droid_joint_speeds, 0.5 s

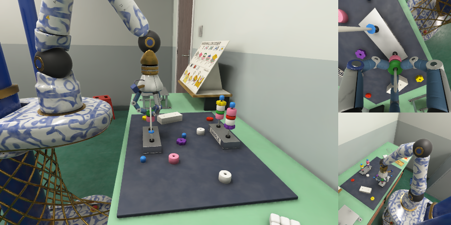R joints 33 16 25 131 -11 35 -114, 388 -58 107, 0 1 -100, -42 91 0, 26, tips 0 -21 131, 19 11 131, -18 10 131. Torso joints 507. Base. Camera 361 -712 353, 14 93 -35, 99 -14 2

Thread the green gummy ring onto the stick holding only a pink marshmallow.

[-0.01, 0.02, -0.01, 0.00, -0.02, -0.02, 0.01, 0.92, 0.000, 0.000, 0.000, 0.000, 0.000, 0.000, 0.000, 0.000, 0.000, 0.000, 0.000, 0.000, 0.000]
